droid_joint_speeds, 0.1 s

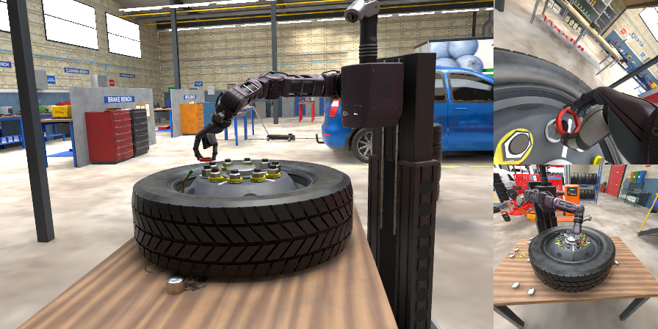R joints 94 -1 -110 47 69 -81 98, 657 -25 273, 0 0 -100, 70 -71 0, 36, tips 12 14 105, 20 63 105, 5 62 105, -8 36 48, -18 34 44. Torso joints 697. Base. Camera 984 1214 463, -35 -92 -17, -93 36 -3

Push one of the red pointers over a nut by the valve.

[0.00, 0.00, 0.00, 0.00, 0.00, 0.00, 0.00, 0.73, 0.000, 0.000, 0.000, 0.000, 0.000, 0.000, 0.000, 0.000, 0.000, 0.000, 0.000, 0.000, 0.000, 0.000, 0.000, 0.000, 0.000, 0.000, 0.00]
